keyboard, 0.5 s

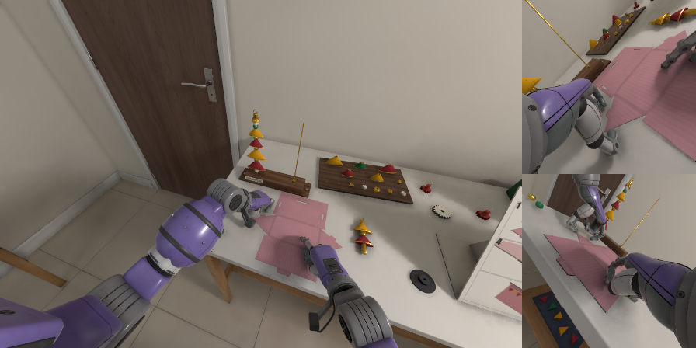R 147 581 234, -5 93 36, -12 -36 92, 0, tips 33 78 95, 29 112 120, 6 40 64, -10 37 59. L -3 564 372, 0 100 0, -68 0 -73, 32, tips 15 -15 108, 16 -79 108, 6 -43 74, -10 -40 66. Base. Camera 565, 0 69 72, 100 0 0

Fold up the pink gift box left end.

R> thumb 1 0 -1 index -1 -4 0 L> f6 x6 thumb 1 -5 -2 index 1 5 0
